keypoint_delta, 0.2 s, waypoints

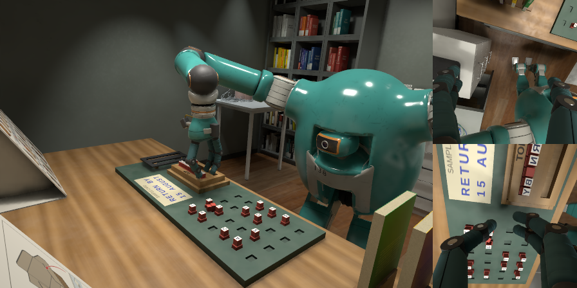R -19 283 701, 5 100 5, 65 -6 76, 24, tips 0 -21 145, 12 20 147, -12 20 147. L 472 54 484, -1 100 0, -77 -1 64, 126, tips 0 75 145, 12 -74 147, -12 -74 147. Base. Camera 376, 1 29 96, 100 -4 0

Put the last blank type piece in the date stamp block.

R504502474507499500493500499t500500500i500500500m500500500 L500500500
